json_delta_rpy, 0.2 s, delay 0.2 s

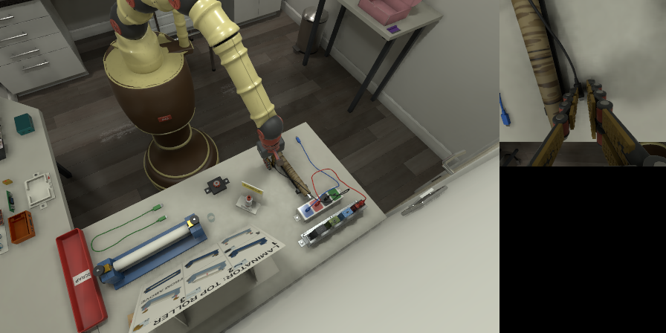R 620 361 846, -4 15 -99, 3 -99 -15, 14. Base. Camera 1048 52 1757, -43 21 -88, 37 93 4

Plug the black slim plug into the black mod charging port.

{"arm": {"position": {"x": 3.0, "y": -6.4, "z": 4.5}, "rotation": {"roll": -0.4, "pitch": 0.3, "yaw": 0.0}, "grip": 0.19}}
